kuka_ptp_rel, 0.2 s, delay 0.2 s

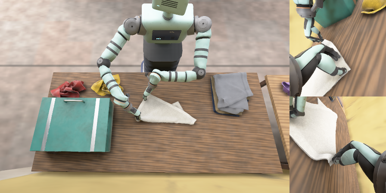R joints 61 53 -45 80 101 -57 -27, 643 -200 47, 25 0 -97, 43 89 12, 0, tips 11 37 104, 17 36 103, 2 47 106. L joints 77 16 -70 94 59 -89 88, 475 -129 21, 0 1 -100, -85 52 0, 36, tips 13 -15 105, 17 -63 105, 3 -63 105. Torso joints 180. Base. Camera 872 -132 1135, -33 -1 -94, -1 100 -1

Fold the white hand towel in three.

L: PTP_REL {A1 0.30, A2 -0.35, A3 0.19, A4 -1.09, A5 0.09, A6 0.59, A7 -0.76}
L: GRIP(36.0)
